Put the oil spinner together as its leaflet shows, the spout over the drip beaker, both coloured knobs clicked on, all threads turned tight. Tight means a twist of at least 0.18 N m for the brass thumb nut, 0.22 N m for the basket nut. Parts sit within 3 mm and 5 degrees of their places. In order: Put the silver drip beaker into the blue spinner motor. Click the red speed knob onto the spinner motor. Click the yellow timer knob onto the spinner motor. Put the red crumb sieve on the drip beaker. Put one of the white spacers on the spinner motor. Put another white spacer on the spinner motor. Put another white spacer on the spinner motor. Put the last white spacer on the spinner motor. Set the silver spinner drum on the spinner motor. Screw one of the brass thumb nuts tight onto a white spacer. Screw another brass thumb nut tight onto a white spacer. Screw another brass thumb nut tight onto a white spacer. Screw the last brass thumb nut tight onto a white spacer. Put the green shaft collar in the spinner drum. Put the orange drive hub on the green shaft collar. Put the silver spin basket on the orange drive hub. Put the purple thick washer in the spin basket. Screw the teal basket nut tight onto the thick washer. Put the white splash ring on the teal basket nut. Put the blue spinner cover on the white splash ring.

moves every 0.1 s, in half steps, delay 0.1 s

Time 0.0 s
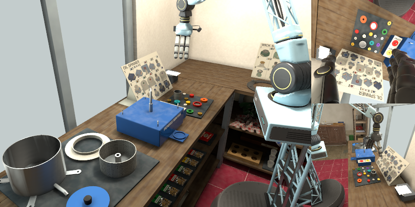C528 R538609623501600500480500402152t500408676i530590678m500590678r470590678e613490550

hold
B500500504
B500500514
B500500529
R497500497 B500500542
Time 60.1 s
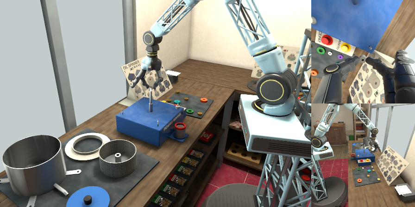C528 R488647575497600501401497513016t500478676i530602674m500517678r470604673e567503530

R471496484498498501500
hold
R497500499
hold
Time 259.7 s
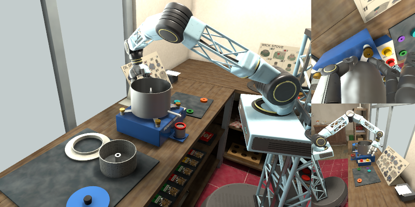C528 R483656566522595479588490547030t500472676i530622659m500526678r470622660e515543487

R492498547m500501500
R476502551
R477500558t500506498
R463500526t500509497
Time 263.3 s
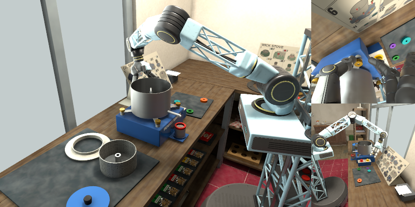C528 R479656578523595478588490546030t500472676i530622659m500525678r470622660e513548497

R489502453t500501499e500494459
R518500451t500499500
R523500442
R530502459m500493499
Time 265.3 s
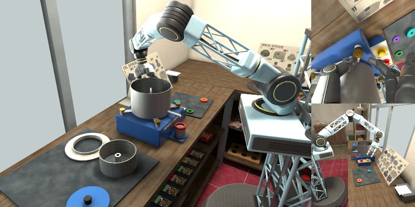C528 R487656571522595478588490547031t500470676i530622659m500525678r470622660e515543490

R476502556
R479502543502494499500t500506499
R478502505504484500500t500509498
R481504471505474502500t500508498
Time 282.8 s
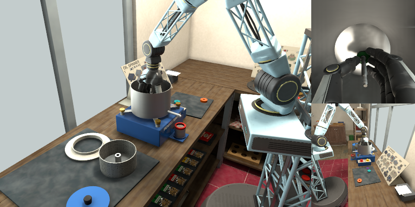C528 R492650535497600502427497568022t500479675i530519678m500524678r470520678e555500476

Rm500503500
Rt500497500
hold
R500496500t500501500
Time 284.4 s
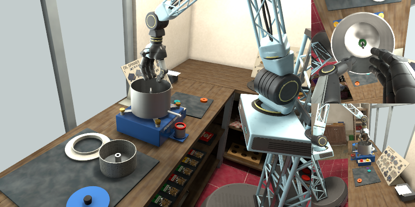C528 R499617542497600502426496568038t500468676i530529678m500529678r470529678e579487479

R588500589
R589516588
R586534585501502497500
R584548582
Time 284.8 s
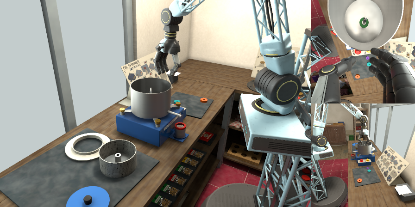C528 R518618561497600501427497568038t500468676i530529678m500529678r470529678e582486488

R580562577e465516536
R579568573e459520541
R575572568e457522548
R572572563502502499500e452526551
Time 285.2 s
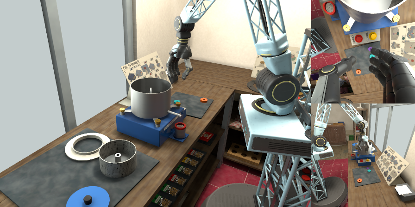C528 R533630575498600501427498568038t500468676i530529678m500529678r470529678e576489494

R570572562e452530555
R567572561e461532567
R569572560e471532575
R568570558e480532580
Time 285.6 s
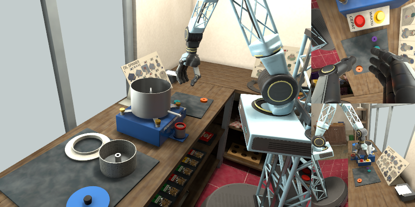C528 R549647590498600501427498569038t500468676i530529678m500529678r470529678e565497512

R568568558e486534584
R569568560502502499500e492536588
R570568564e498538592
R572568563e504542596
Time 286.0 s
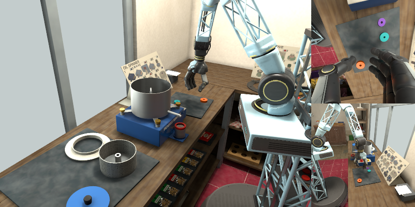C528 R564662603498600501428498569038t500468676i530529678m500529678r470529678e562505531

R570564562e511542593
R556552550e515536576
R539538536e514526553
R520518516e508512525
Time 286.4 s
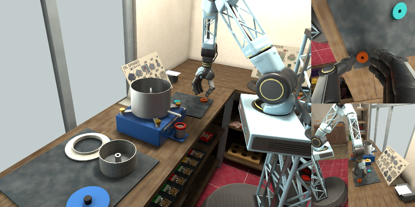C528 R576674614498600501428498569038t500468676i530529678m500529678r470529678e564512545

R506504504
hold
hold
R500514500t500502500i500498500m500498500r500498500
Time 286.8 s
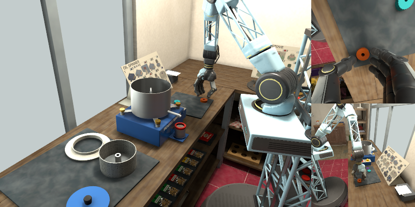C528 R578677616498600501428498569038t500468676i530529678m500529678r470529678e565514549

R502528499t500503499i500498499
R502532499t500501500i500498500
R500524500t500502500i500498500
R500514500t500504499i500497499m500498499r500498499
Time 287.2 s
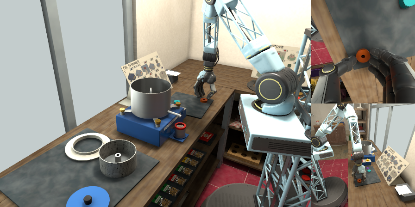C528 R579682616498600501428498569035t500470676i530527678m500527678r470528678e565517552

R500508500t500502500i500497500m500497500r500497500
Rt500504500i500495500m500495500r500495500
hold
Rt500504500i500495500m500495500r500495500
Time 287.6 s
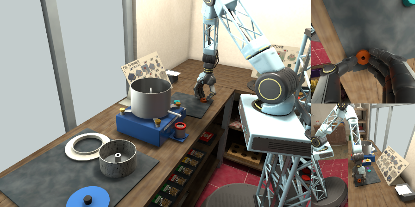C528 R579683616498600501428498569030t500472675i530524678m500525678r470525678e565517553

Rt500504500i500495500m500500499r500495500
Rt500504500
Rt500504500m500500499r500497500
Rt500501500i500501500r500501500
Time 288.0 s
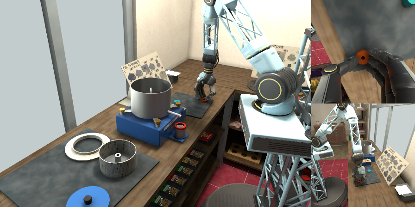C528 R579683616498600501428498569026t500476675i530519678m500525678r470519678e565517553

Rt500501500i500499500m500498500r500499500
Rt500504498i500498499m500497499r500498499
Rt500506498i500496499m500496499r500496499
Rt500505498
hold
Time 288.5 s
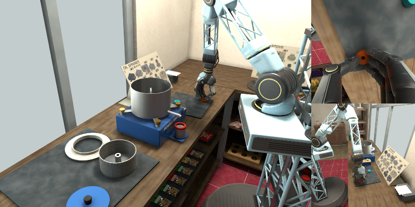C528 R579683616498600501428498569023t500479675i530516677m500525678r470517677e565517553

R498502501m500496499
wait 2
R499474498
R493446494
R478418479e496452428
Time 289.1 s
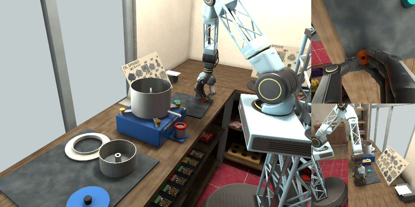C528 R579682616498600501428498569023t500479674i530515677m500525678r470515677e565516552

R463408464500502500500e493446407
R447406451e496446398
R440412445e503448399
R434418441e530444411
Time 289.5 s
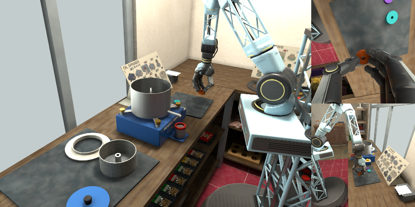C528 R571663610498600502429497570023t500479674i530515677m500525678r470515677e565505534

R431422440e552444424
R433424439
R430426436
R425428432
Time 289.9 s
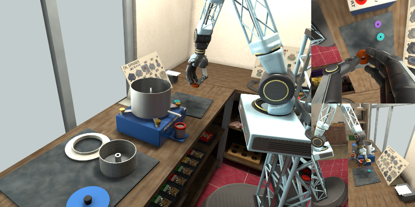C528 R558646597498600503429497570023t500479674i530515677m500525678r470515677e573494516

R425430432
R423432431
R419434428
R419436428
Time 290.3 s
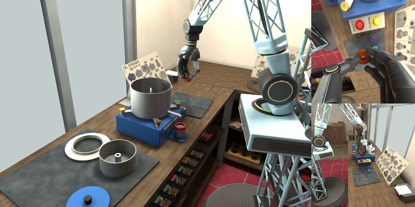C528 R542631583498600503429497570023t500479674i530515677m500525678r470515677e581488501

R419440428
R416448425498502501500
R413454422
R412466420
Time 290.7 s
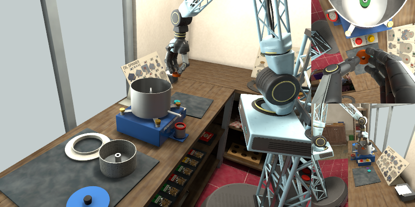C528 R524618567498600503429497571023t500479674i530515677m500525678r470515677e588484492

R411476418
R409490419e468510470
R414504421
R430512436
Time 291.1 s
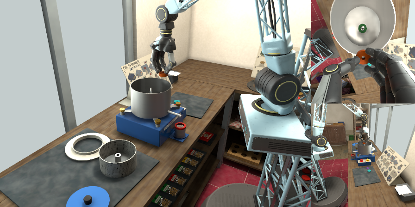C528 R505613550498600503430497571023t500479674i530515677m500525678r470515677e585485486

R450514454498500501500
R472510475
R487506490
R497500499
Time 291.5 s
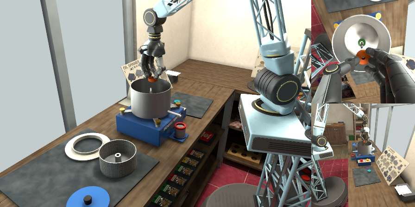C528 R494615539499600502429498571023t500479674i530515677m500525678r470515677e578488482

hold
hold
hold
R495512489
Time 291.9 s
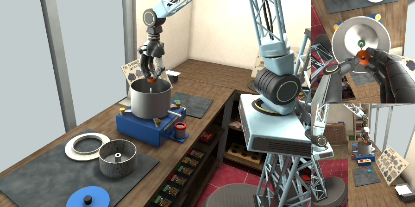C528 R494616539498600502429497571023t500479674i530515677m500525678r470515677e578488482

R491526480
R491532480
R495532487498500501500
R500538496
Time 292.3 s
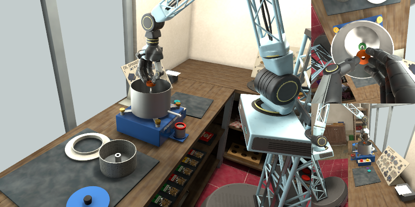C528 R492621535498600502429498571023t500479674i530515677m500525678r470515677e574489481

R500544500
R500534500
R500520500
R502508499
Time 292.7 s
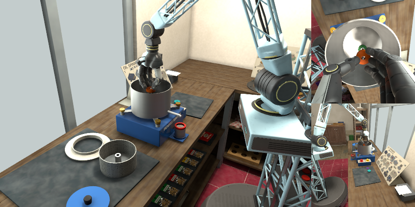C528 R492629535498600501429498571023t500479674i530515677m500525678r470515677e570491481

hold
R500500500
hold
R500504500
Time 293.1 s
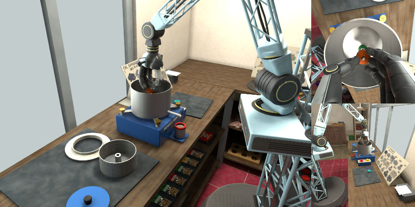C528 R492629535498600501429498571023t500479674i530515677m500525678r470515677e570491481

R500520500
R500540500
R500552500
R500554500
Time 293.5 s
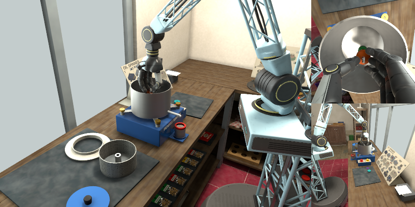C528 R492635535498600501429498571023t500479674i530515677m500525678r470515677e567493481

R500550500
R500544500e469518498
R500530500
R500516500
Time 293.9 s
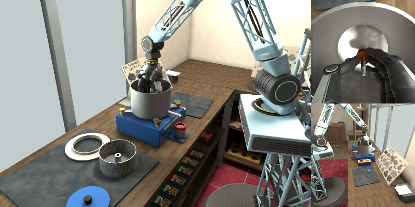C528 R492646535498600501429498571023t500479674i530515677m500525678r470515677e559497482

hold
hold
R500502500500496500500t500502499i500501500m500496499r500502500
R500502500502492499500t500497501i500507501m500500499r500507501
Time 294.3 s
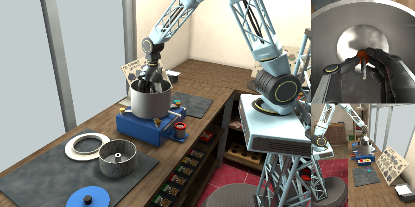C528 R492646535498600501429498570023t500479674i530515677m500525678r470516677e559497482

R500502500502492499500t500490501i500513501m500504500r500513501
R500502500500496500500t500488502i500514501m500505501r500513501
Rt500488501m500506501
Rt500490501m500504501
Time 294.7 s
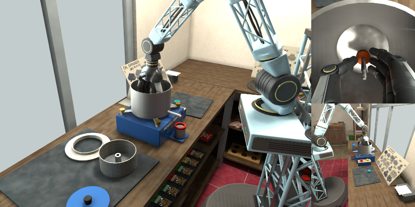C528 R492646535498600501426498568034t500471675i530527678m500529678r470528678e559497482

Rm500502500
Rt500499500
R501494502t500502500m500499500
R500472500m500499500
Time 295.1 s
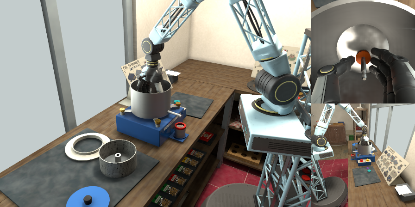C528 R492646535498600501426498568043t500465676i530530678m500531678r470530678e559497482

R500448500
R502428499
R502420499
R500420500
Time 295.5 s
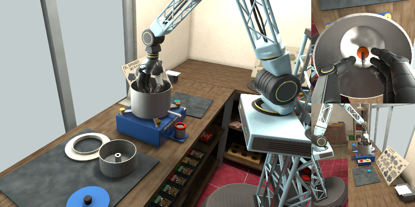C528 R492635535498600501426497568040t500467676i530530678m500530678r470530678e566493481

R500430500
R498452494
R493470483
R482478462
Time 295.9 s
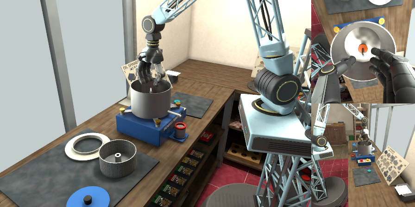C528 R492622534498600501426497568040t500467676i530530678m500530678r470530678e575489481

R472478438500500500500
R462478416
R455480399503500501500e503502462
R450490391e494506455
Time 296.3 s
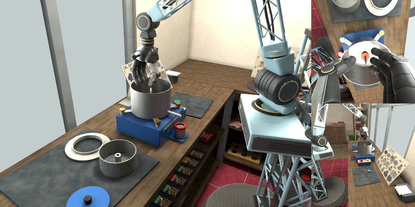C528 R485617520497600502426497568040t500467676i530530678m500530678r470530678e577488478

R451506388501502502500e486510456
R453526394
R457542399501500502500
R460560406501500502500
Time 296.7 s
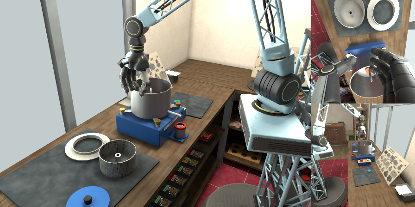C528 R475619497497600503427495568040t500467676i530530678m500530678r470530678e574491468

R465574413
R469584422501500502500
R470588424502500504500
R471590426
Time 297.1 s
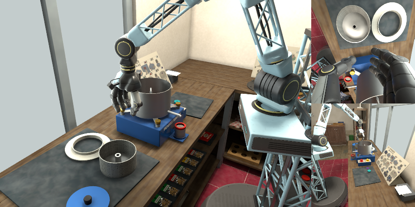C528 R468635479496600505427494568040t500467676i530530678m500530678r470530678e564498458

R471590427500502504500
R472586429e454550448
R473576431e458550448
R477560445501500502500e468542461
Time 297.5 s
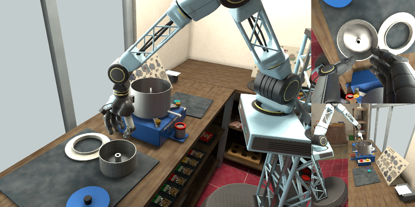C528 R462654463495600506428492569040t500467676i530530678m500530678r470530678e553508447

R483540459
R491520480
R497506493499500503500
hold
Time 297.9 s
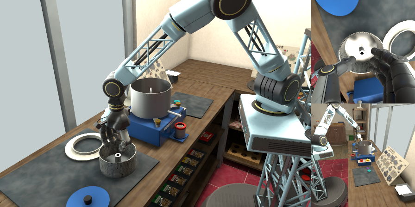C528 R458662455494600506428492569040t500467676i530530678m500530678r470530678e548515441

hold
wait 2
R499498503
hold
hold
